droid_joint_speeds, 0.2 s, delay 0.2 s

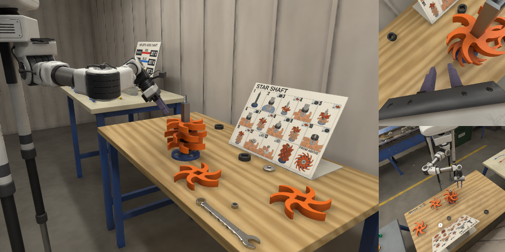R joints 58 87 -89 135 -127 94 90, 700 20 162, 55 -16 -82, -27 -96 1, 29. Torso joints 629. Base. Camera 471 -1142 446, 26 92 -29, 96 -28 0

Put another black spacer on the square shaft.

[-0.53, -0.08, -0.12, -0.53, -0.24, -0.20, -0.06, 0.74, 0.000, 0.000, 0.000, 0.00]
